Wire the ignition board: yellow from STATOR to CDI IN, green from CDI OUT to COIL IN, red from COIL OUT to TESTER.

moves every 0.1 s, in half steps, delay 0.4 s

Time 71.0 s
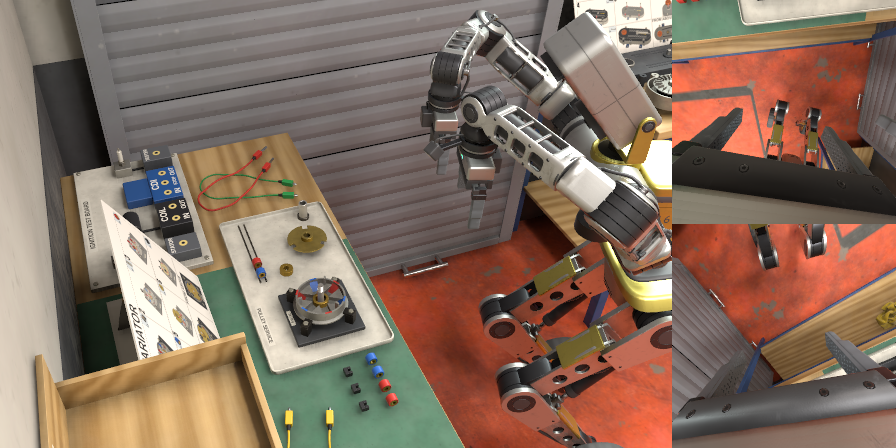C541 R557732575500600500503500400110e585690641 L563717514501600500497500600110e609675460

hold
R500496500 L500496500
R500486500e500486500 L500486500e500486500
R500472500e500472500 L500472500e500472500
R500460500e500460500 L500460500e500460500
R500452500e500456498 L500452500e500456502
R500448500e500454498 L500448500e500454502
R500450500e500454498 L500450500e500456502
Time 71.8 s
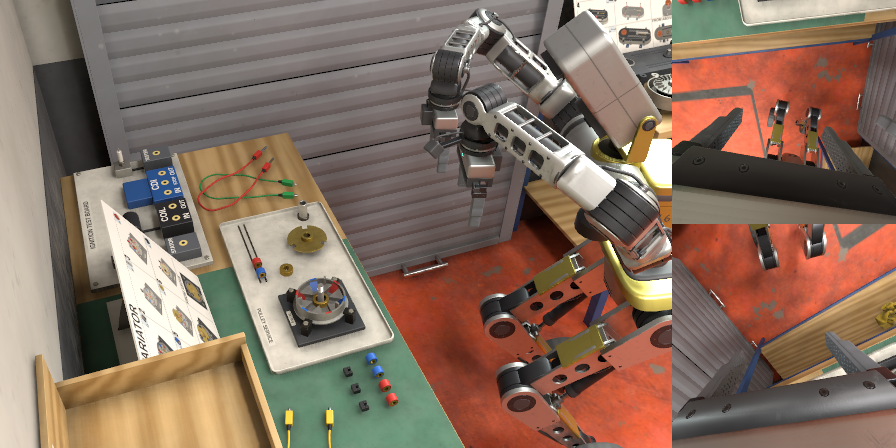C541 R557730575500600500503500400110e585689641 L563714514501600500497500600110e609674460

R500456500e500456500 L500456500e500456500
R500458500e500456500 L500458500e500456500
R500458500e500458500 L500458500e500456500
R500458500e500458500 L500460500e500458500
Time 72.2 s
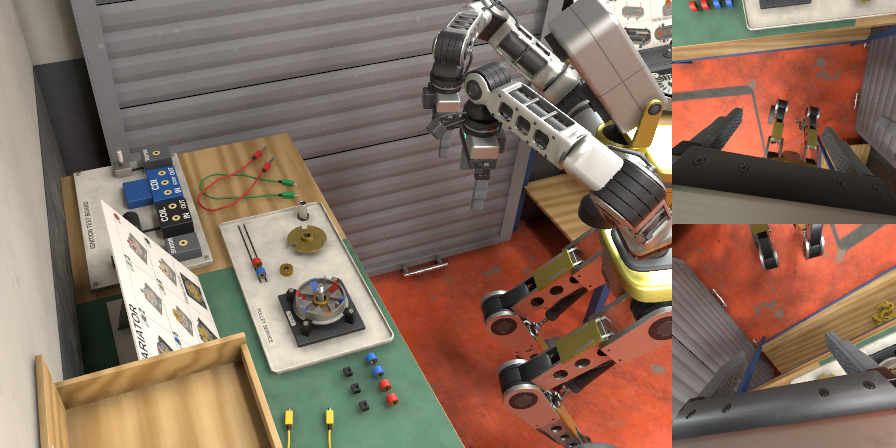C541 R557720576500600500503500400110e585679640 L563704514501600500497500600110e609665460

R500460500e500458500 L500460500e500458500
R500460500e500458500 L500458500e500458500
R500460500e500458500 L500458500e500458500
R500458500e500458500 L500458500e500458500
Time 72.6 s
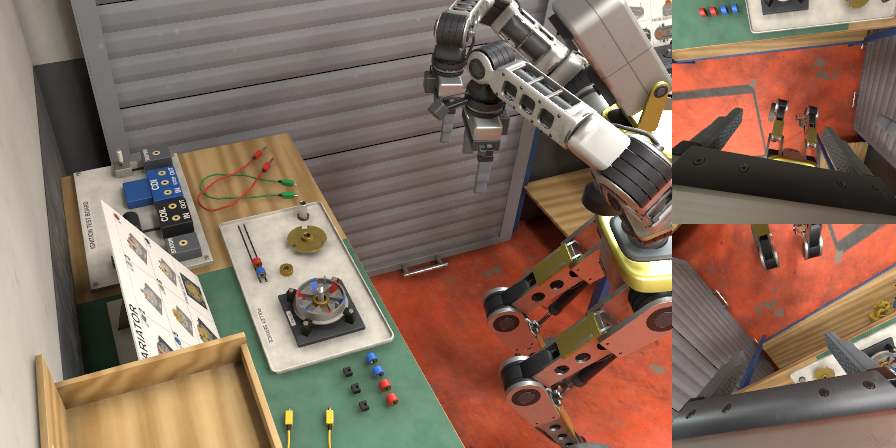C541 R557710575500600500503500400110e585670640 L563695514501600500497500600110e609656460

R500458500e500458500 L500460500e500458500
R500464500e500460502 L500466500e500460498
R500478500e498468502 L500478500e498468496
R500492500
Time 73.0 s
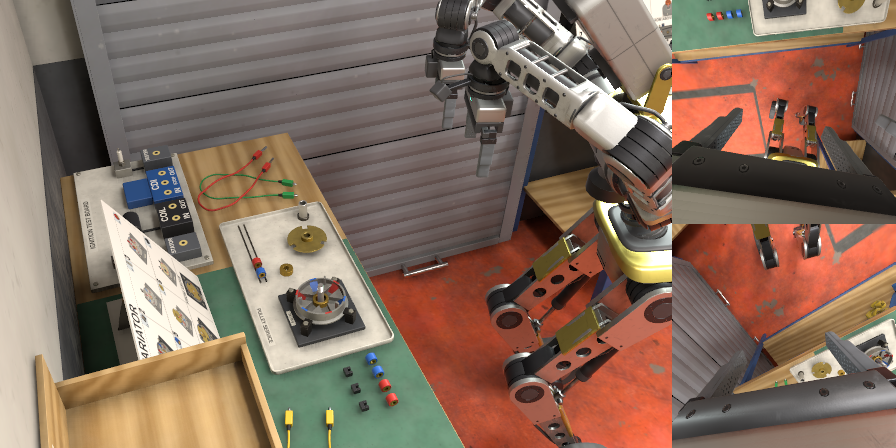C541 R557702575500600500503500400110e585661640 L563686514501600500497500600110e609647460

L500498500
hold
hold
hold
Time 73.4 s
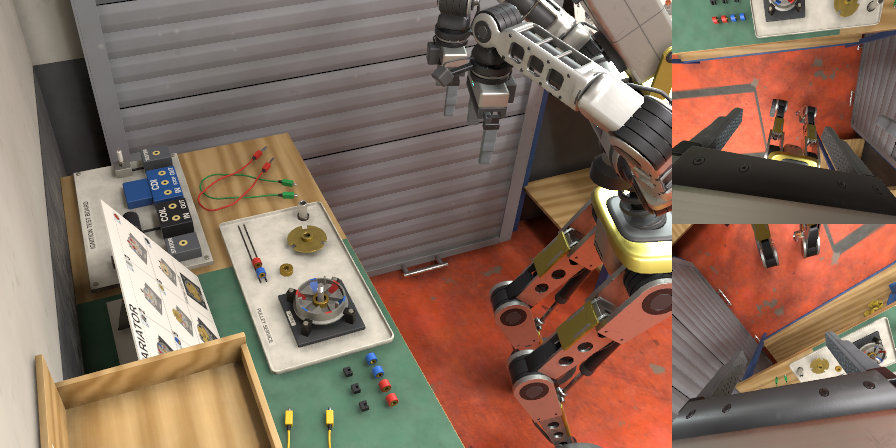C541 R557695575500600500503500400110e585653641 L563680514501600500497500600110e609638460

B501500501
B506500509
B515500523
B525501540
L496502497 B533502553
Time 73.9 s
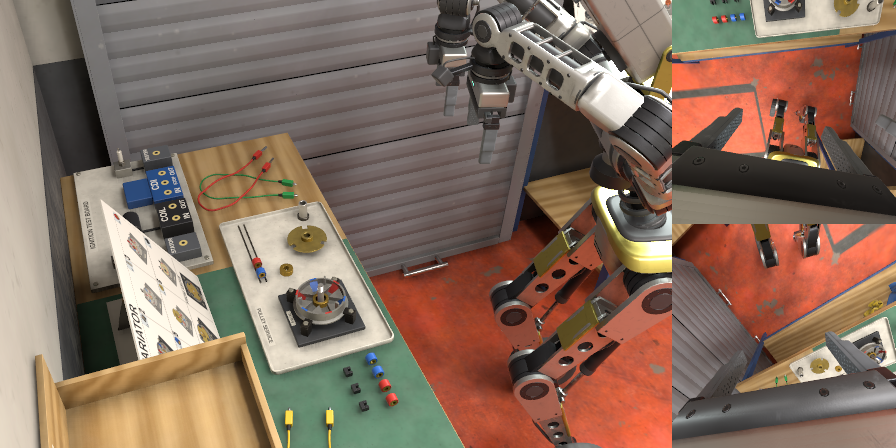C541 R557695575500600500503500400110e585653641 L563680514501600500497500600110e609638460

B539502563
R498500498 L501500496 B544502569
R499500498 B545503572
B544503571
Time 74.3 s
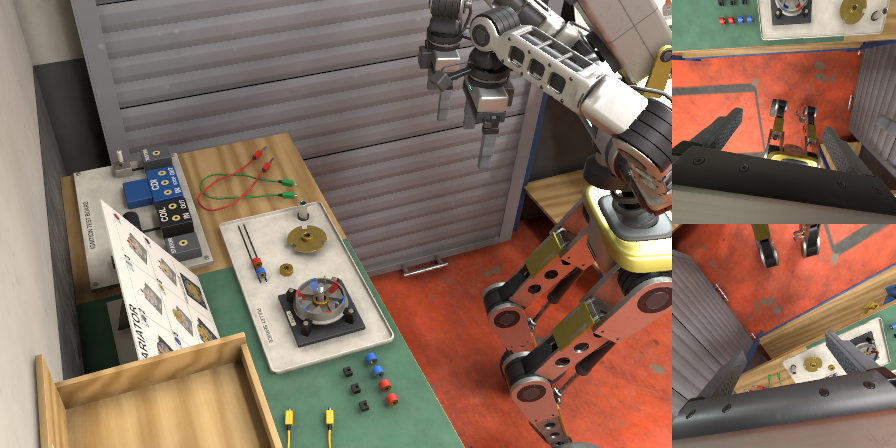C541 R550695569500600500509500400110e574653636 L561680508500600500491500600110e609638457

B541503565
B535502556
B528501544
L501498503 B518501530
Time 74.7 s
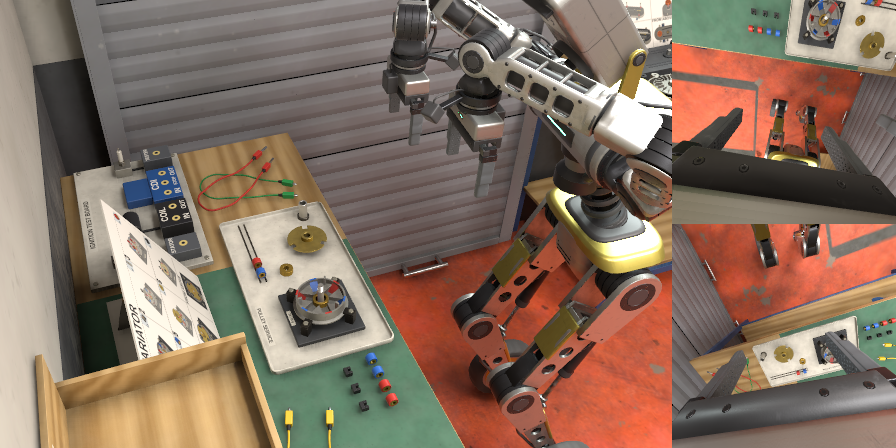C541 R531695546500600500529500404110e542653616 L554680488501600500471500596110e612638447

R502498504 B508501515
L500500504 B503500508
R502498504 B504500515
L500500500 B508500529
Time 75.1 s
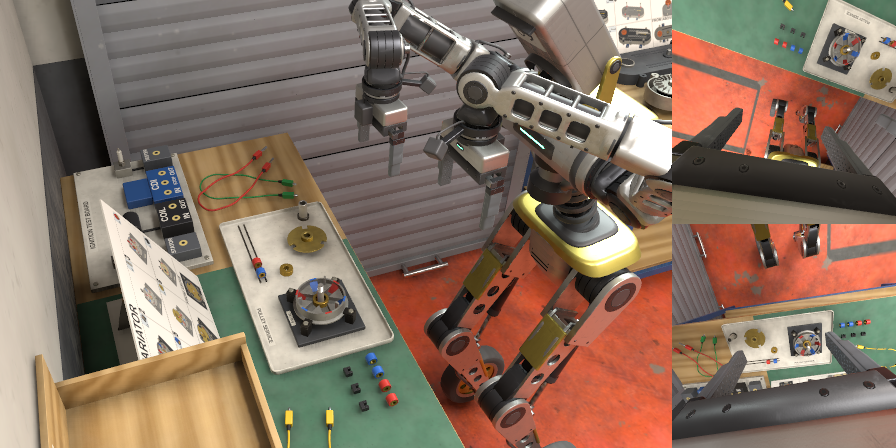C541 R519695522500600500544500410110e518653594 L551680469501600501455500590110e616638439

B512500543
R501500496 B515500555
B517501564
B519501571
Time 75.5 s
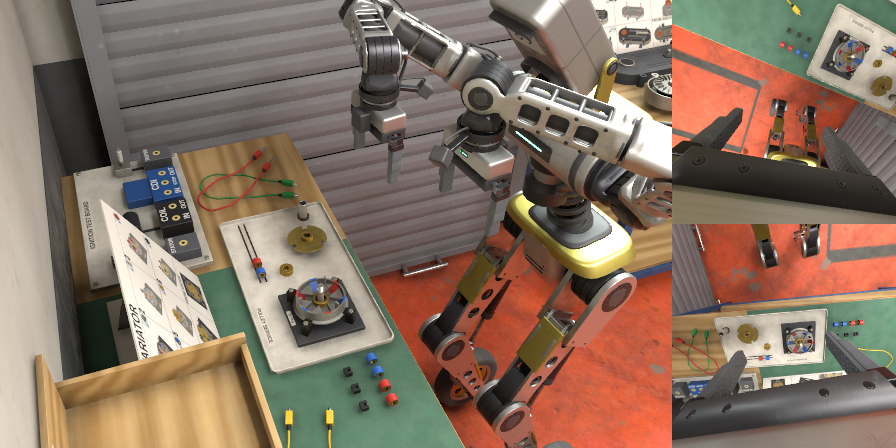C541 R518695517500600500548500412110e514652588 L552680466500600500452500587110e618638438

B521502575
L501500499 B521502577
B520501576
B519501572
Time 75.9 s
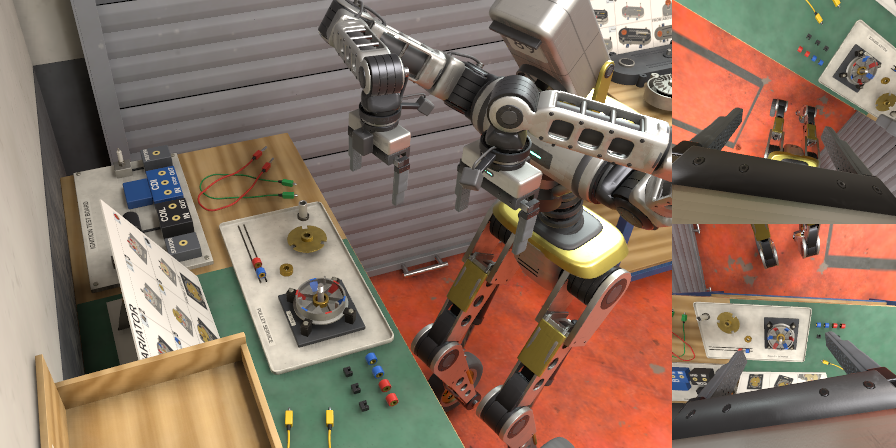C541 R519695499500600500561500421110e503653569 L560680454500600500439500579110e629638437

B517501565
R500500500 B515501557
B512501546
B509500534
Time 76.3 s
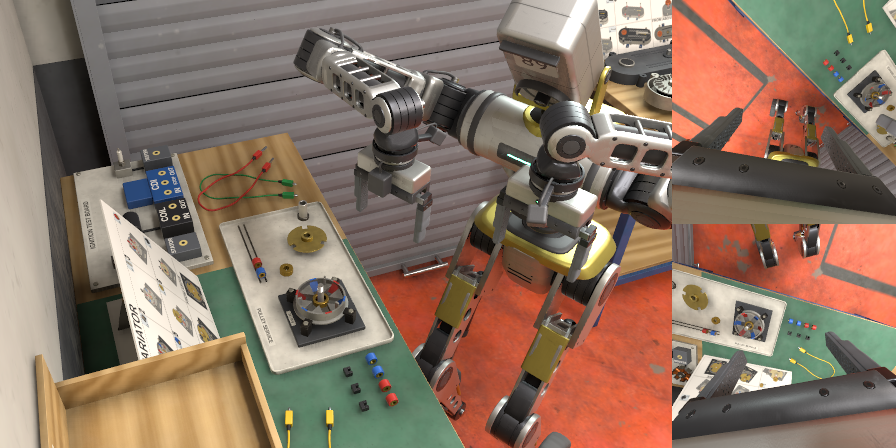C541 R524695473500600500577500437110e493653538 L575680438500600501423500563110e646638437

L498500501 B506500520
R499500503
R497500503 L496500502
hold
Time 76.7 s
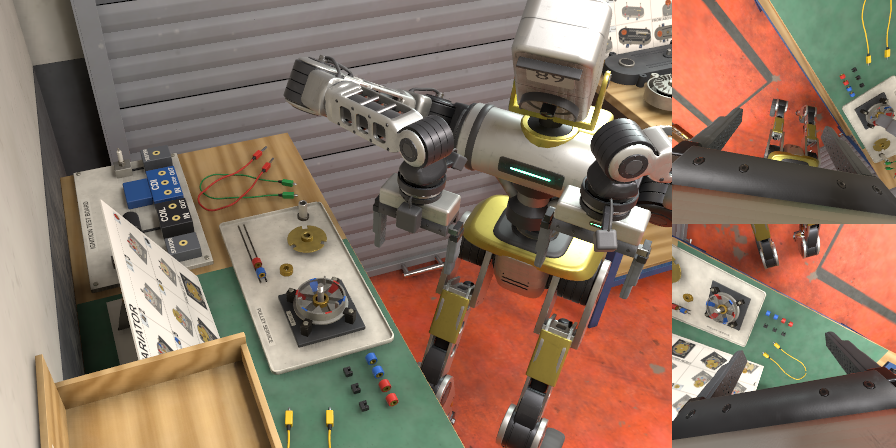C541 R532695455500600500587500451110e491652513 L588680429500600501413500549110e658638440

hold
hold
hold
E491500
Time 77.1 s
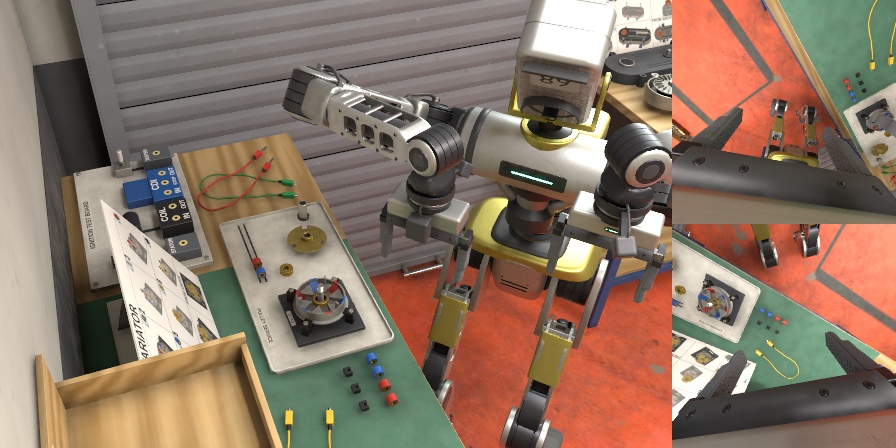C541 R534695452500600500589500454110e491653508 L591680427500600501411500546110e661638441

E470499
E440499
E408498
E379498
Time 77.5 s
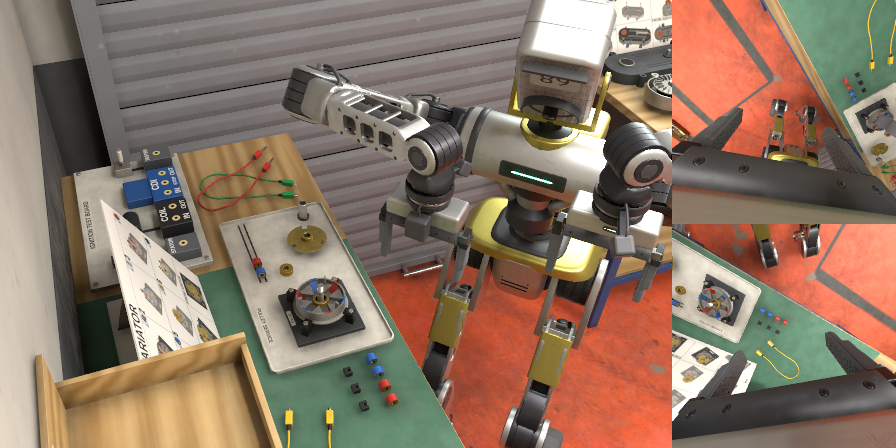C541 R534695452500600500589500454110e491653508 L591680428500600501411500546110e660638441

E357498
E344497
E339497
E344497
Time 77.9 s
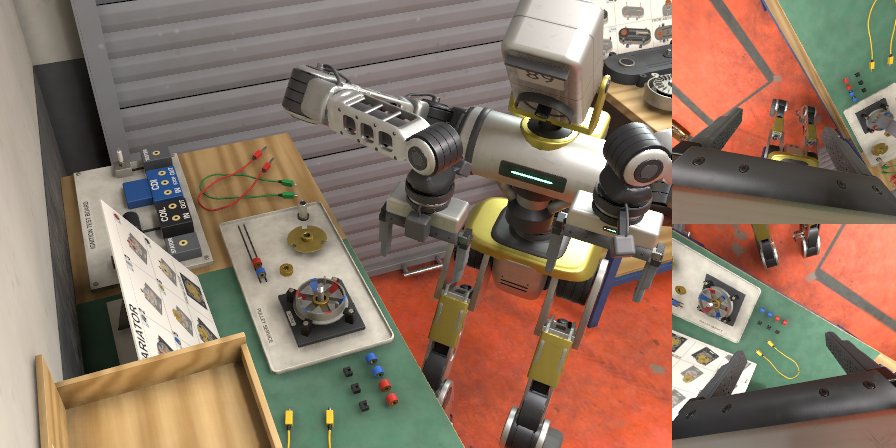C541 R534695452500600500589500454110e491653508 L591680428500600501411500546110e660638441

E359498
E382498
E412498
E447499
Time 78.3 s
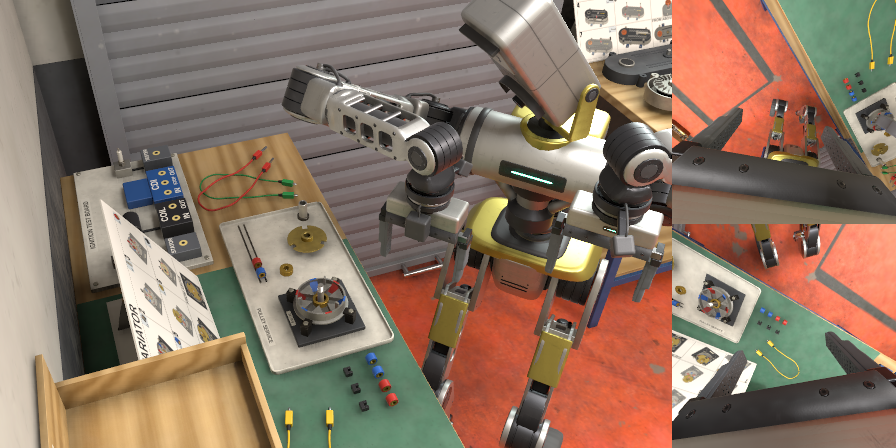C541 R534695452500600500589500454110e491653508 L591680428500600501411500546110e660638441

hold
hold
hold
hold
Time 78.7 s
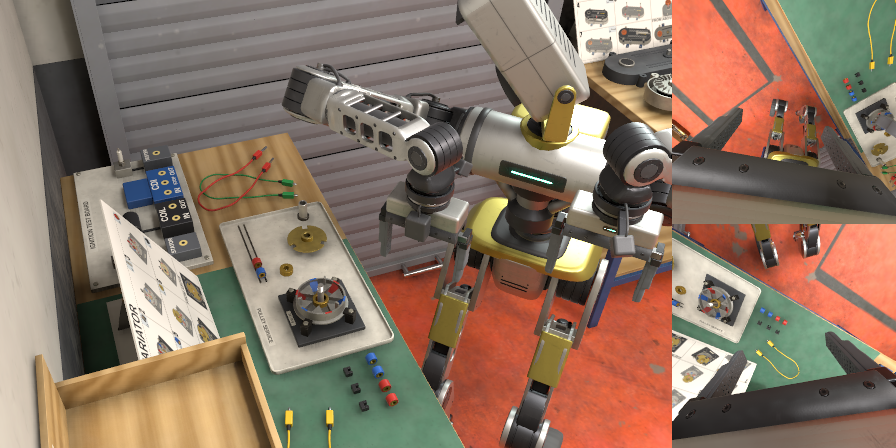C541 R534695452500600500589500454110e491653508 L591680428500600501411500546110e660638441

hold
hold
R487524491500524500460
R474548483498546501460
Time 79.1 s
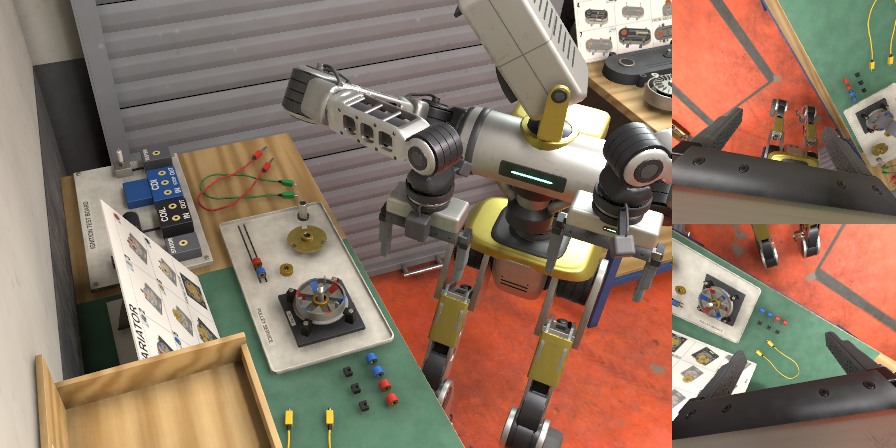C541 R534695452500600500589500454110e491653508 L591680428500600501411500546110e660638441

R467558481498556501460
R469554480497558503460
R471552482494558508461
R471550482493556511500e501500497
R471546482493554511500e505498494
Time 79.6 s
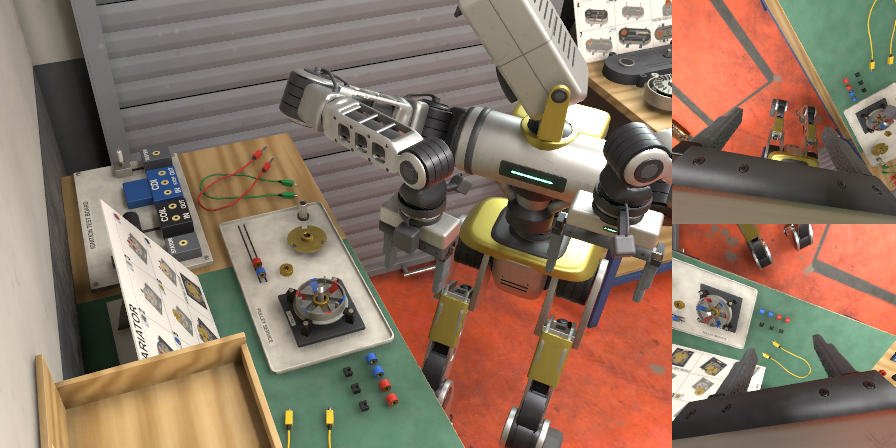C541 R530702450500600500577500436068e489654508 L591680428500600501411500546110e660638441

R471544482493554513500e509500487
R472546484496556514500e511504480
R472548484498556513500e514504477
R472548484499556511500
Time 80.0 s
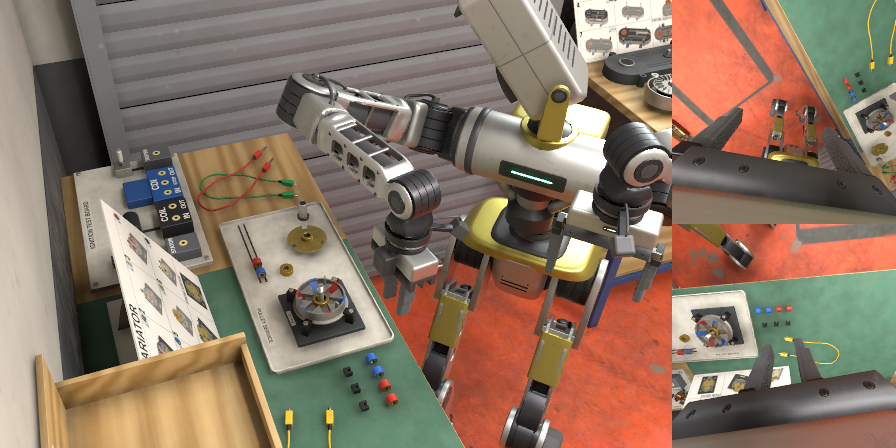C541 R524713446493600497544500410030e488657508 L591680428500600501411500546110e660638441

R470546484499556511500
R471546486501556510500
R470548484500556508500
R472548484502556506500
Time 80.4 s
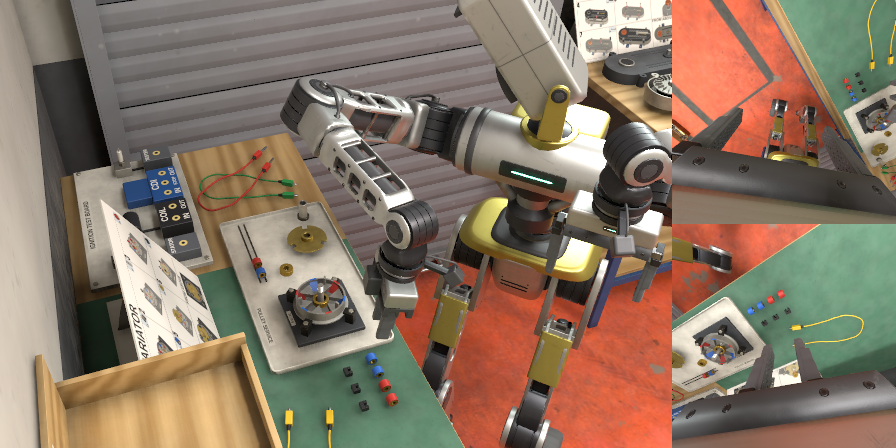C541 R518723442483599500504500400030e490657504 L591680428500600501411500546110e660638441

R470548484502556506500
R471548486504556505500
R472548485504556505500
R474548485504556505500
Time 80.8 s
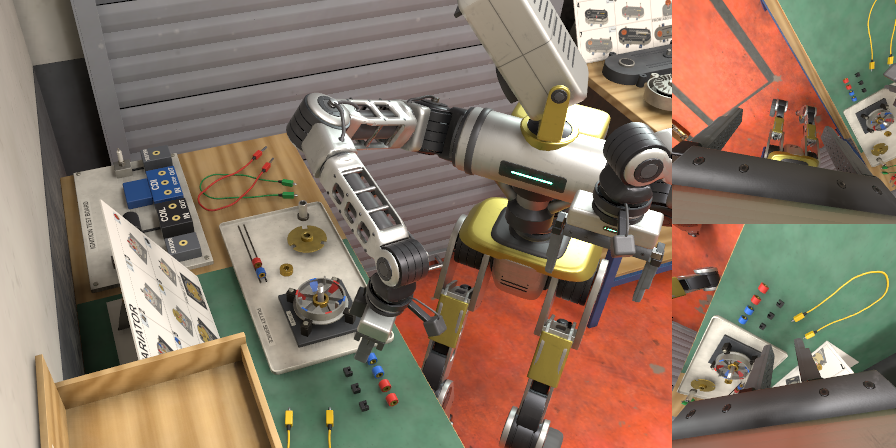C541 R512733439478597508463500407030e493661498 L591680428500600501411500546110e660638441

R474546485504556505500
R477544486505556503500
R479542486505556503500
R481542487508556504500
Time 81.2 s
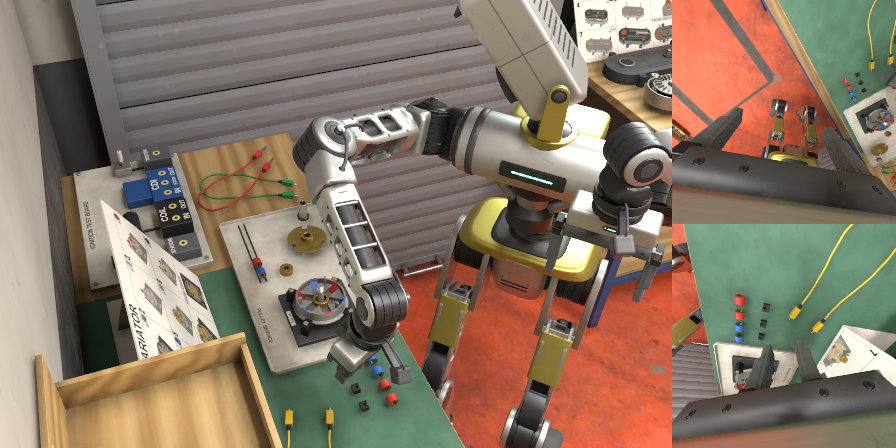C541 R505743435480596520429500430030e496668491 L591680428500600501411500546110e660638441

R484538488508552504500
R487530491507542502500
R492520494504530501500
R497510497503516501500
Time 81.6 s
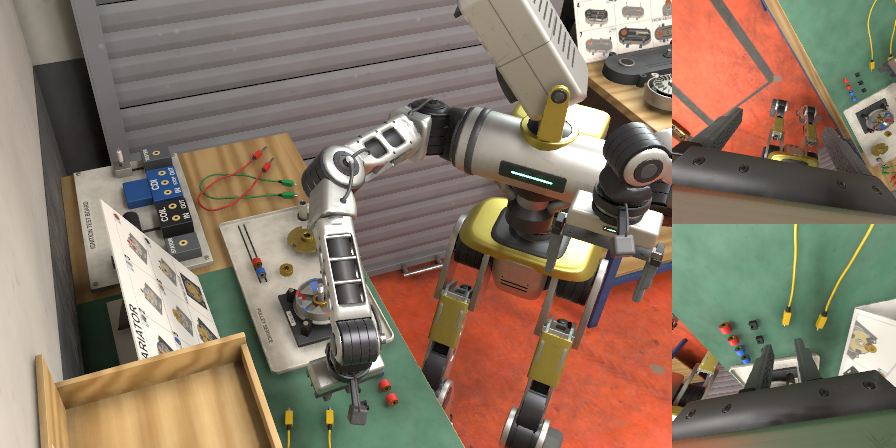C541 R501753432489594531406500465030e499677485 L591680428500600501411500546110e660638441

hold
hold
hold
hold
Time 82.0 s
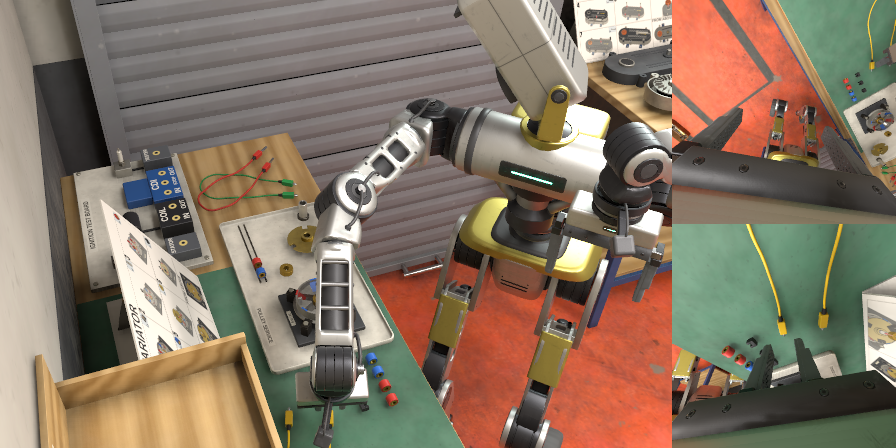C541 R498758431497593537400500493030e505687480 L591680428500600501411500546110e660638441

R499524504499502498500
R499546509499504498500
R498558513500504500500
R499552511
R500540508500502500500
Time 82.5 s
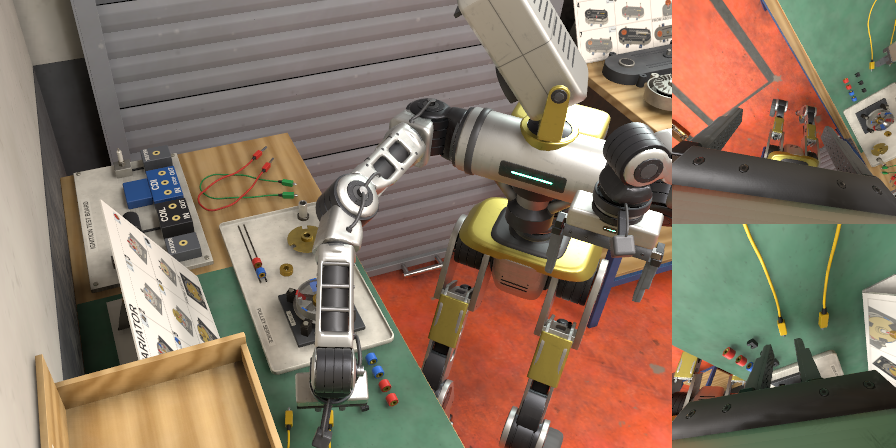C541 R498759431497593537400500494030e505688480 L591680428500600501411500546110e660638441

R499526504
R499512503
R500504500
hold
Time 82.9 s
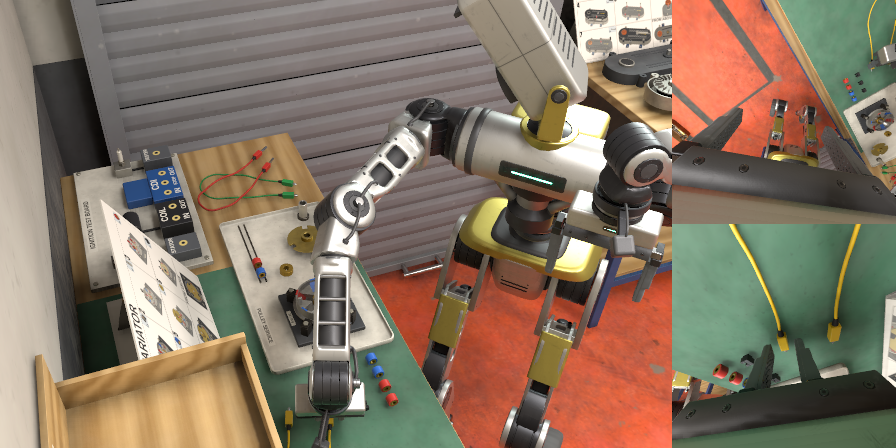C541 R498770433499593538400500496030e504693480 L591680428500600501411500546110e660638441

R500500500500500500470
R500500500
hold
hold
hold
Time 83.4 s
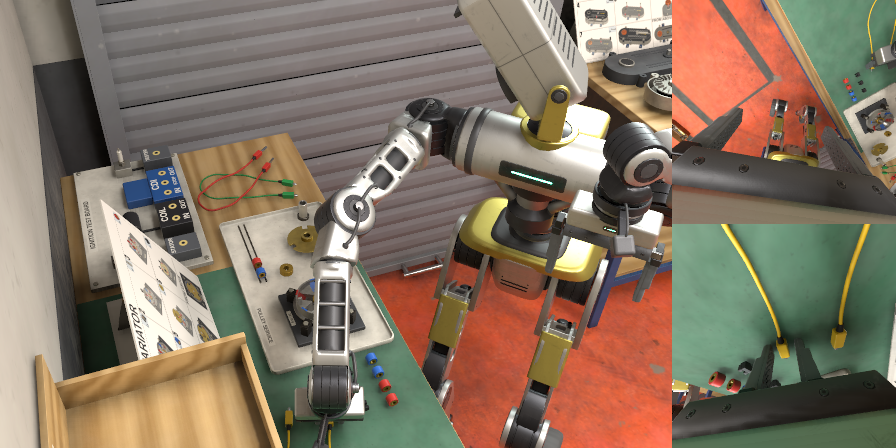C541 R498772434499593537400500497030e504695480 L591680428500600501411500546110e660638441

hold
R501466502498500501500
R499428504496498499500
R495404512485494500500
R494402523477492499500
R492396530470490497500
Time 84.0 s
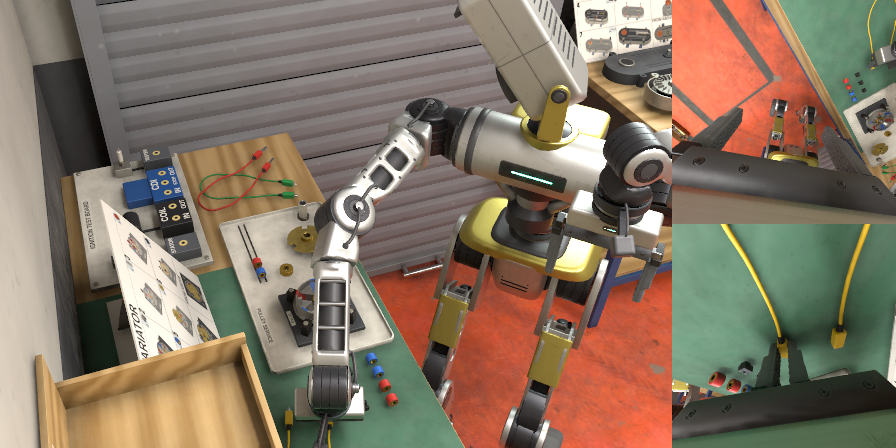C541 R498772434499593537400500497012e504695480 L591680428500600501411500546110e660638441

R493392531469488495500
R493388531469488495500
R493388531469486495500
R494388533469486493500
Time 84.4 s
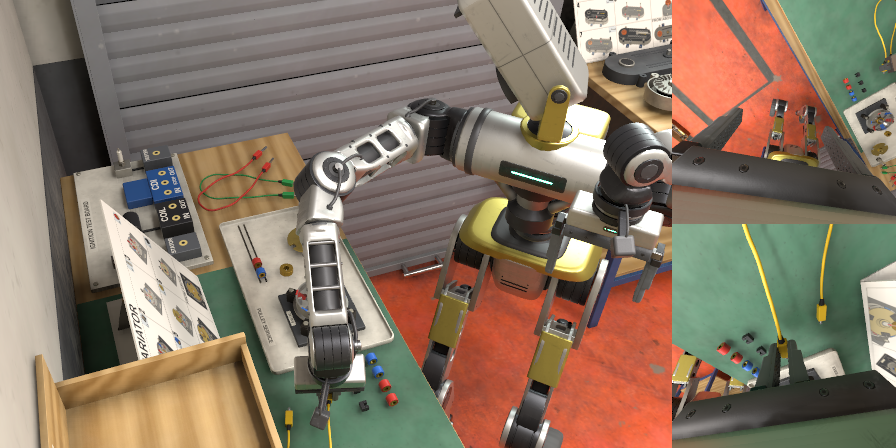C541 R497755436497596528400499493012e494679489 L591680428500600501411500546110e660638441

R495388533469488493500
R495388533469488493500
R494390533468488491500
R488396543464490490500
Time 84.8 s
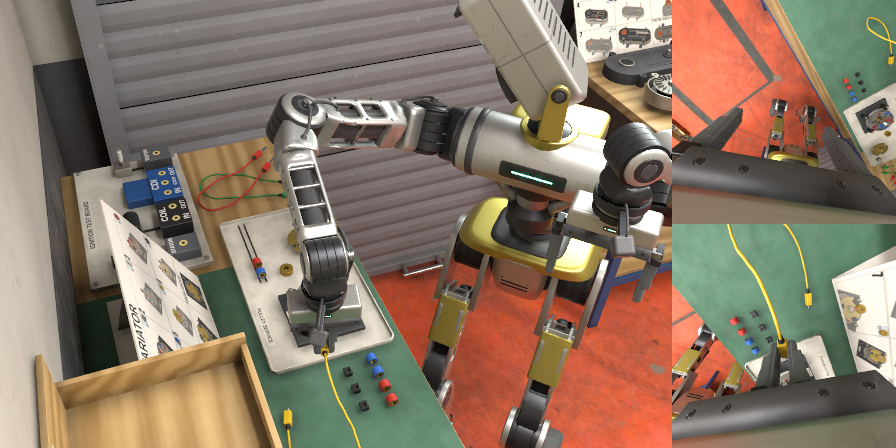C541 R495731443499600504401500484012e482665511 L591680428500600501411500546110e660638441

R484408557457494488500e482528619
R479438574452500486500e484562639
R472472584450506486500e494600650
R458498588450514488500
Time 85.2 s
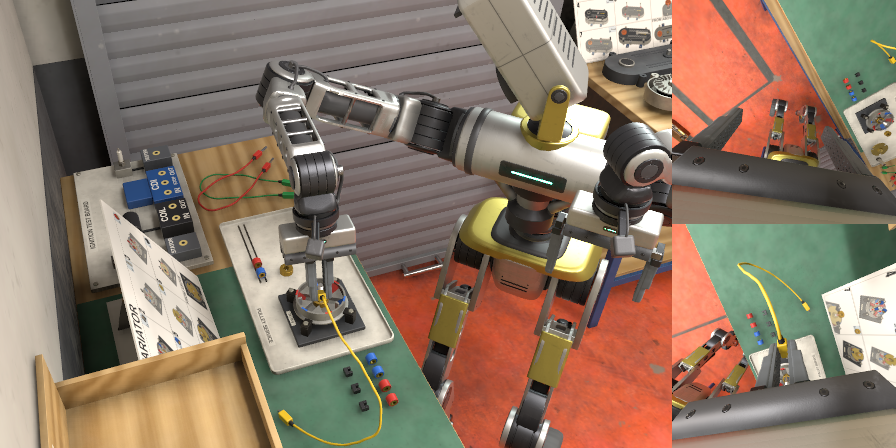C541 R494707450505598480403500475012e477662531 L591680428500600501411500546110e660638441

R445508586450522488500
R431514580453528491500
R417516576456534495500e568628592
R409522572461536497500e577618574
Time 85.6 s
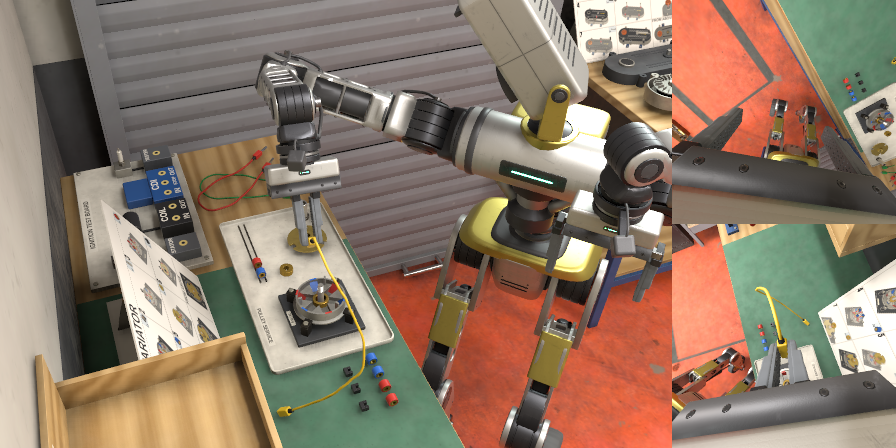C541 R490693464513584448403500475012e474675560 L591680428500600501411500546110e660638441

R409530570465538500500e582602556
R411542571473538502500e583584545
R417554572480538502500e580572534
R421566570488536502500e575560527
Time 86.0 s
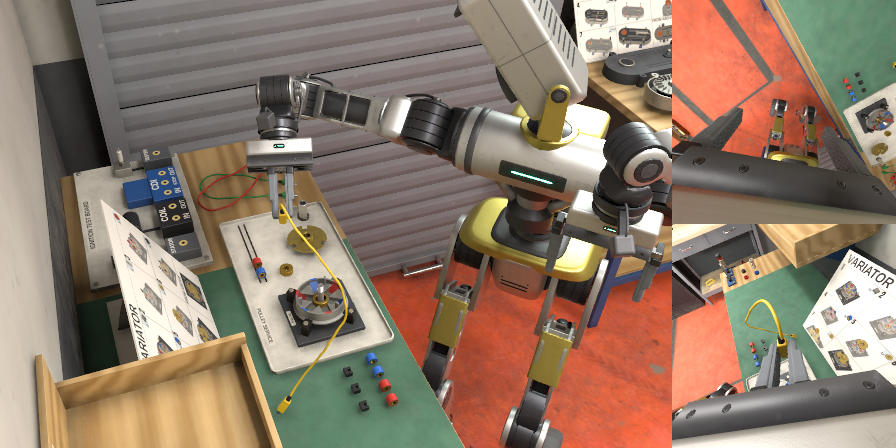C541 R476696482504560420400499494012e484703585 L591680428500600501411500546110e660638441

R427574569494534502500e569548519
R431578567498534501500e561538515
R433580569498532501500e556512525
R433582569500532500500e546476540
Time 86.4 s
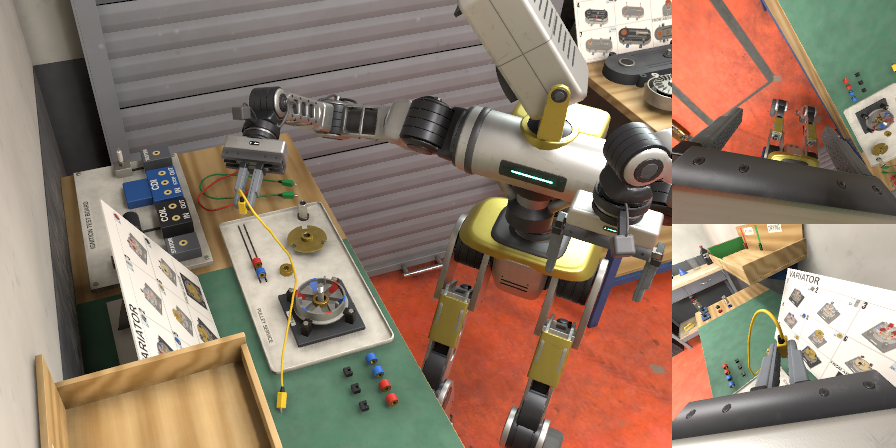C541 R457704497481541411402500521012e502722595 L591680428500600501411500546110e660638441

R433580569500532500500e533448546
R435582568500534500500e519438540
R436580570500534500500e504434532
R436580570499532503500e488438521
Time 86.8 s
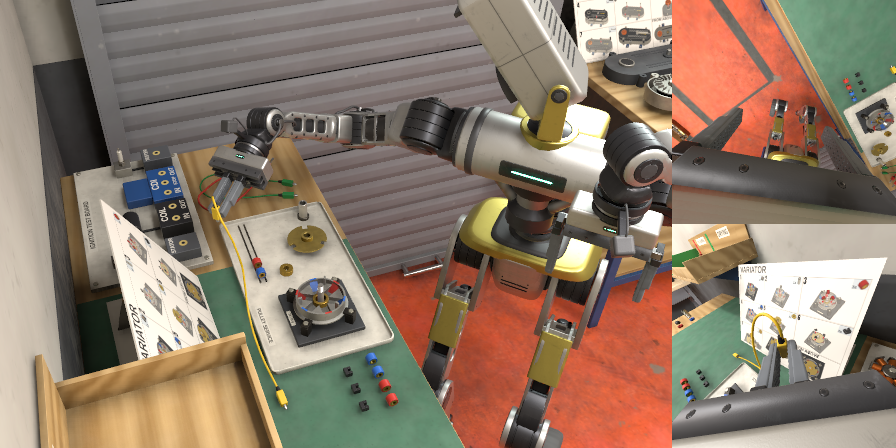C541 R442720511459538417410500544012e515729599 L591680428500600501411500546110e660638441

R436580570499532503500
R446566561500528500500
R461546543500520500500
R480524525500510500500
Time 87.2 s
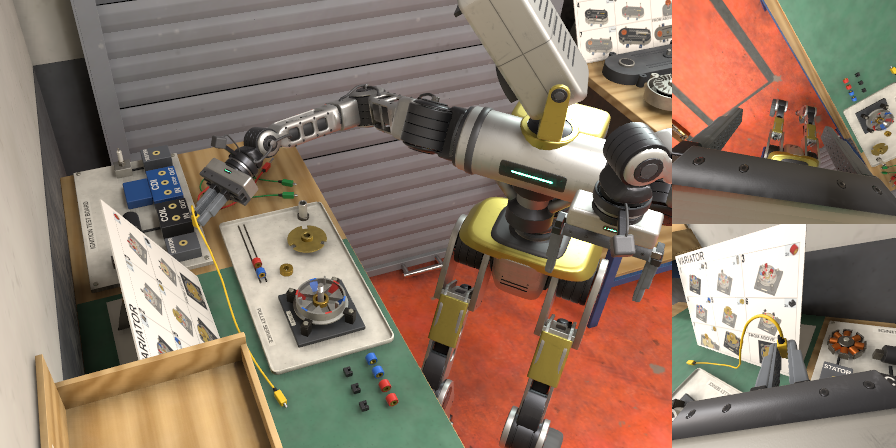C541 R428738526440538429424500565012e519717607 L591680428500600501411500546110e660638441

R492508509500504500500
hold
hold
hold
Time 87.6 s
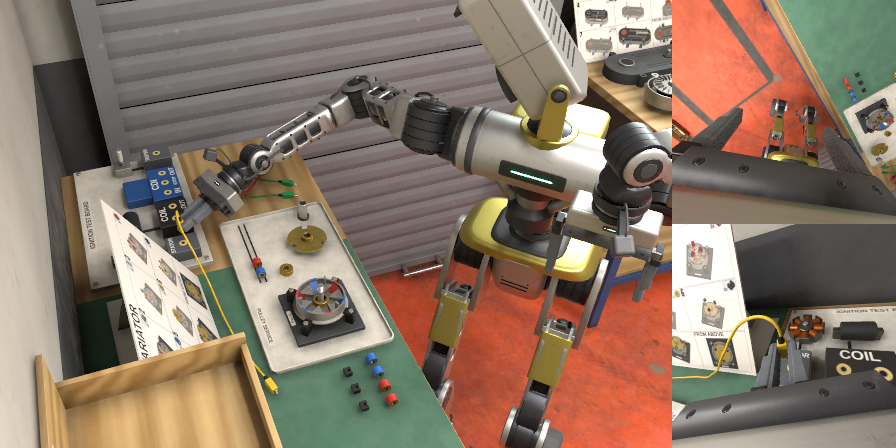C541 R417752538428537442437500578012e516713608 L591680428500600501411500546110e660638441

R503508497
R505514494
R505518494
R505518496
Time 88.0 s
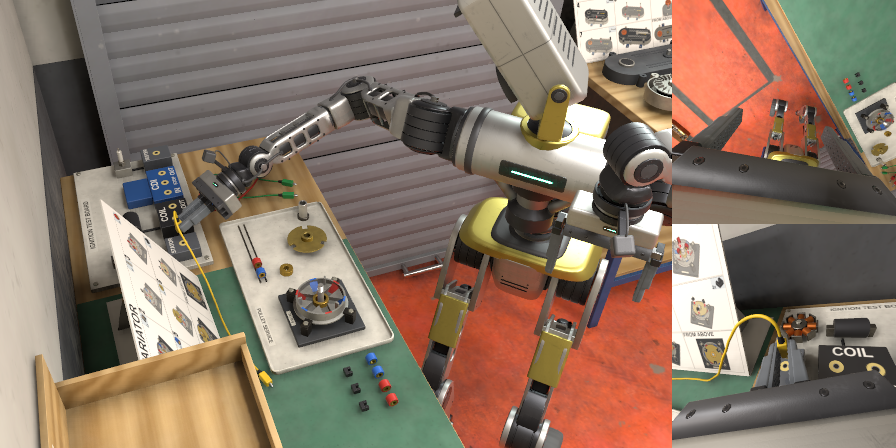C541 R416753540427537443439500579012e516714607 L591680428500600501411500546110e660638441

R503518497
R500518500
R498518501e497506497
R499520504e503516495
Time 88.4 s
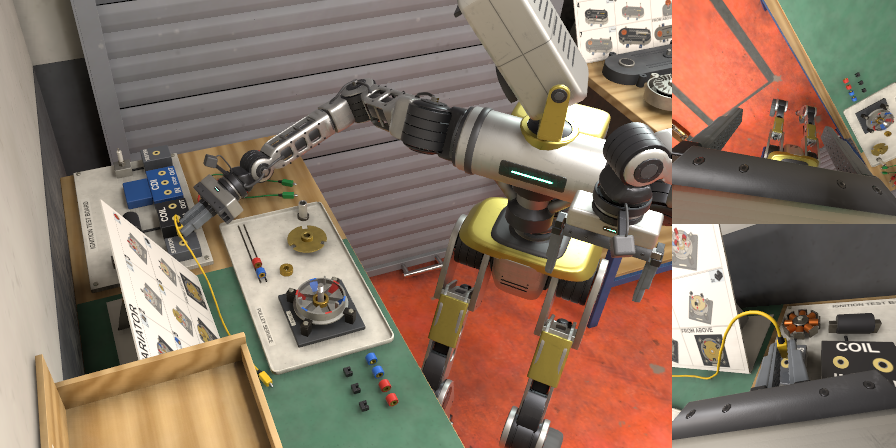C541 R417756539427537443439500579012e516715607 L591680428500600501411500546110e660638441

R499524503e505520494
R499530503e502518493
R499536503e498514492
R499540503e494508494
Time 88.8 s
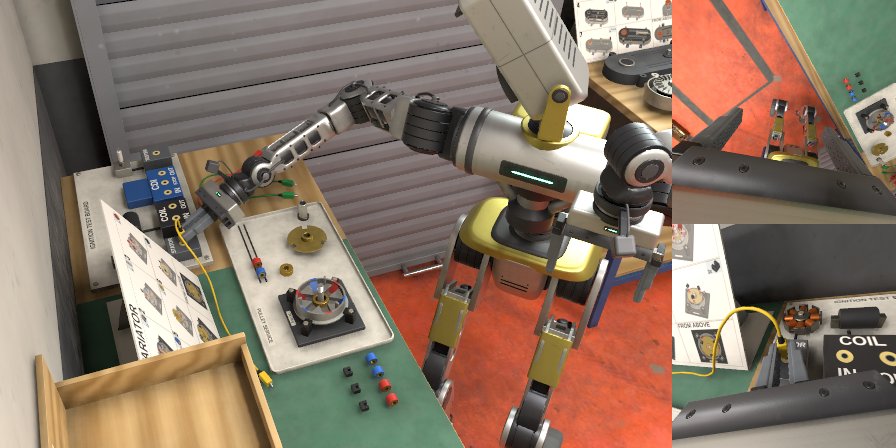C541 R417759538427536443439500579012e515716606 L591680428500600501411500546110e660638441

R499536503e492502496
Re493500498
hold
hold
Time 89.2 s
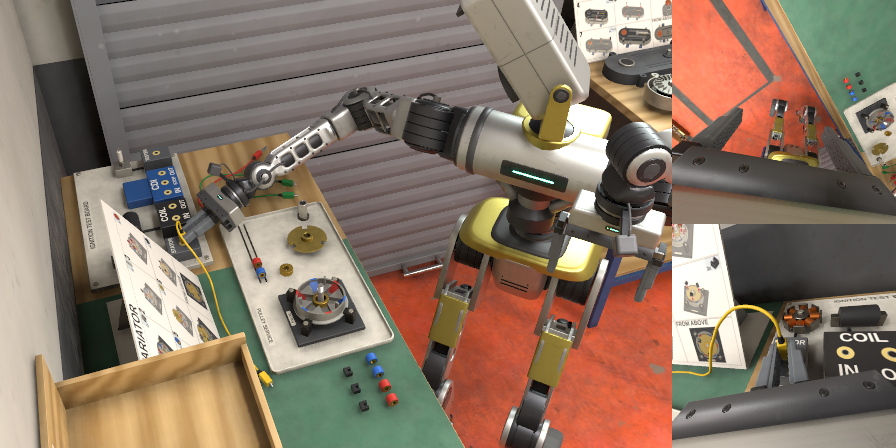C541 R417760538426534443439500579012e517720605 L591680428500600501411500546110e660638441

R497524503
R497514503
R497504503
R499496503
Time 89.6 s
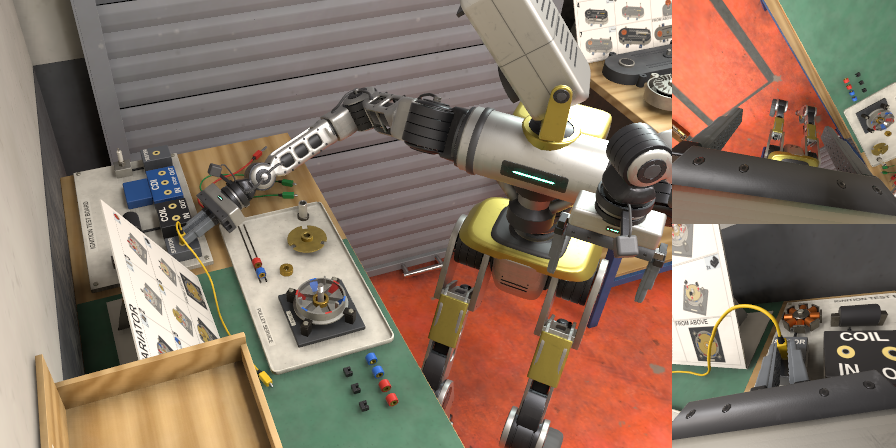C541 R417760538426534443439499579012e516720605 L592680428500600501411500546110e660638441

R499494503
hold
hold
R499494503500502500518
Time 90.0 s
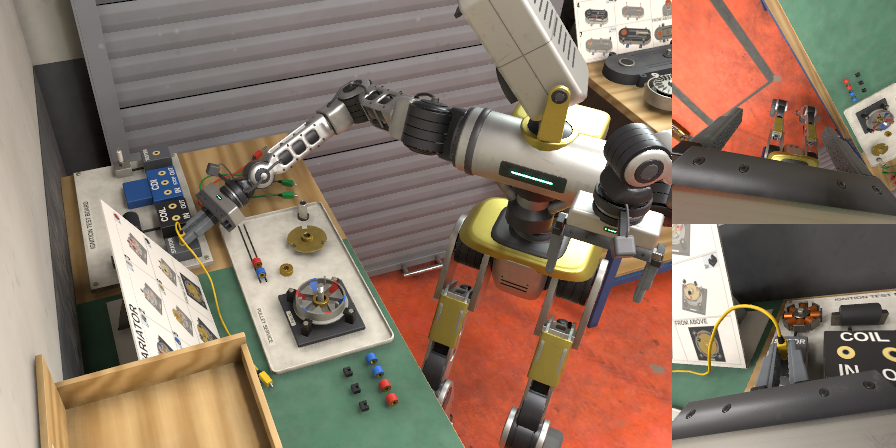C541 R417760538427537443438500579012e514715606 L591680428500600501411500546110e660638441

hold
R503498503500500500500
hold
R501498502
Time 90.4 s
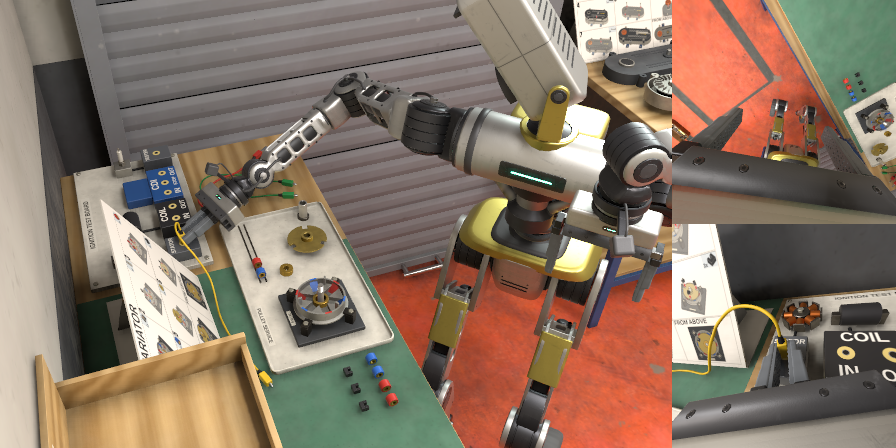C541 R417760538427538443438500579012e512711607 L591680428500600501411500546110e660638441

R506494505
R522478518500502500500
R536460529499504503500e527440525
R529456518499508503500e500410513
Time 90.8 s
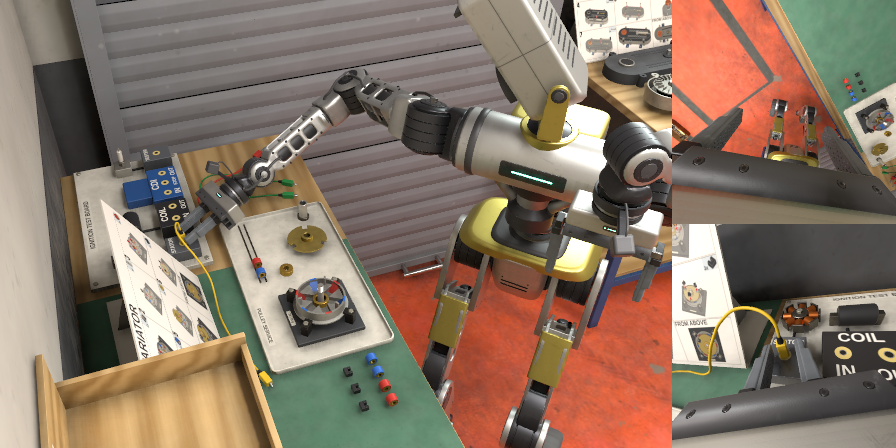C541 R417759539427538443439500579030e512709607 L591680428500600501411500546110e660638441

R513466502499514503500e466400492 Le502500499
R504478492499516503500e456416478
R503474495497520505500
R503462495495526506500
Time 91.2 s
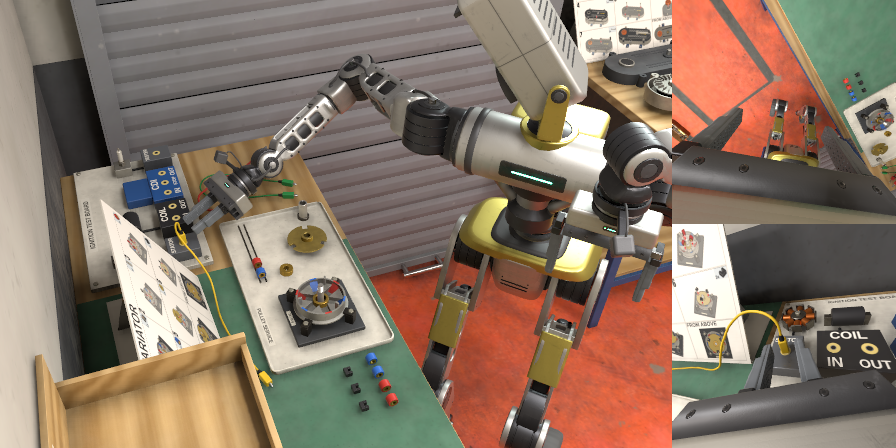C541 R422754543425537445441500580030e515702610 L591680428500600501411500546110e660638441

R500446487496538508500
R500434479497550509500
R506434471497556505500e455494468
R514440464499558496500e448520466
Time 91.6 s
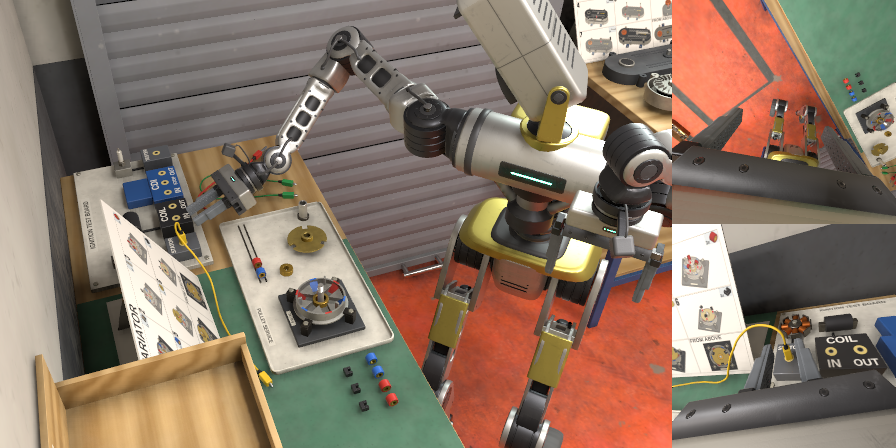C541 R423747542418534454452500588030e508684607 L591680428500600501411500546110e660639441

R528458454502552479500
R540482441501542462500
R548500433500530452500
R551512430496522445500
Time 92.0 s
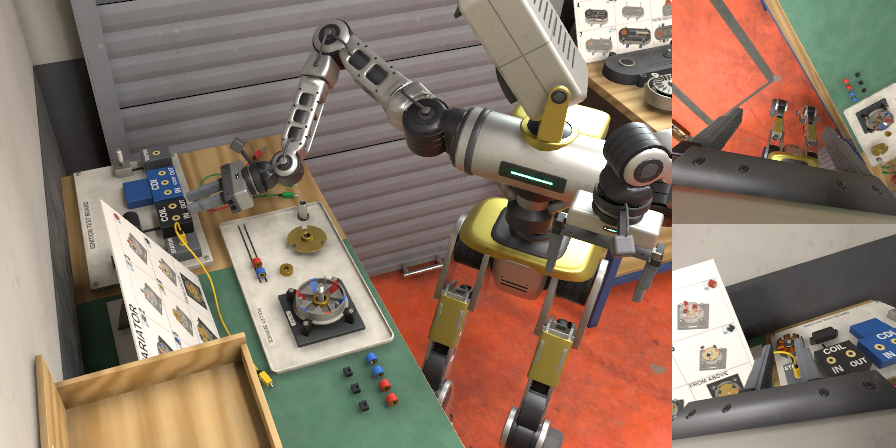C541 R424734537405529486485501599030e501677601 L591680428500600501411500546110e660638441

R553518429491520444500
R556522424490522447500
R561526418488526447500
R563530413485530450500
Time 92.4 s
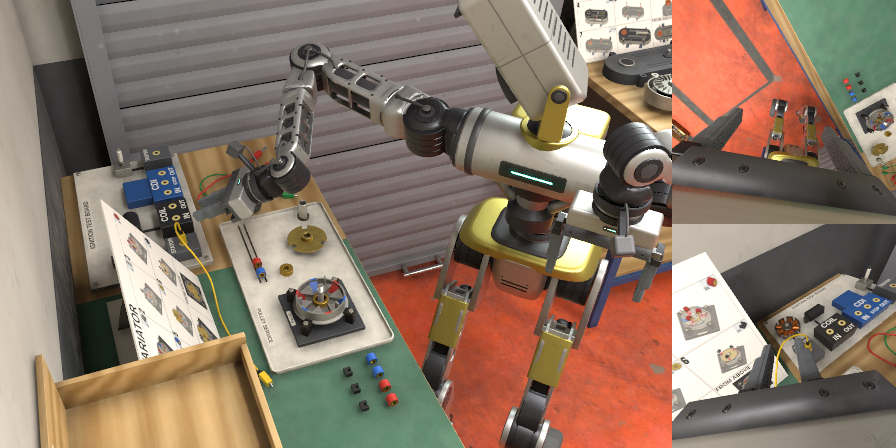C541 R433730524417555511513500599030e487685590 L591680428500600501411500546110e660638441

R564534409483532453500e468514409
R563538407482532455500e476510415
R561540406478532457500e485512425
R557542407474532456500e491514444
